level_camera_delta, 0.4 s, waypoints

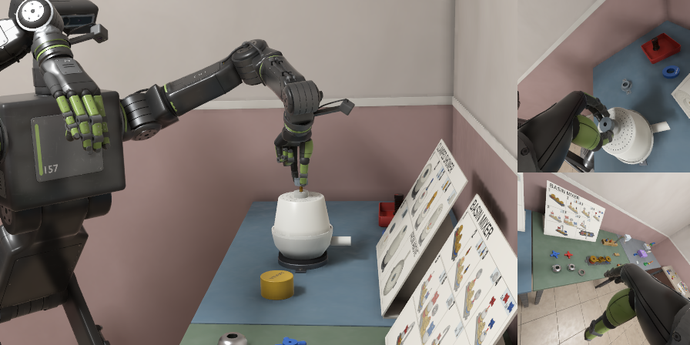R -298 210 1264, 0 100 0, 63 0 -78, 96, tips 15 -12 123, 21 106 124, 4 106 125, -13 107 122, -28 104 102. L 82 387 1678, 0 100 0, 13 0 -99, 23, tips 15 -29 124, 23 -67 125, 6 -67 125, -10 -43 56, -22 -42 51. Base. Camera 586, -1 22 98, 100 4 0

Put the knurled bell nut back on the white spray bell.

R500500500500500500500 L500502500500501500485t500494498i500504499m501503499r500500501l500500500 B500500500
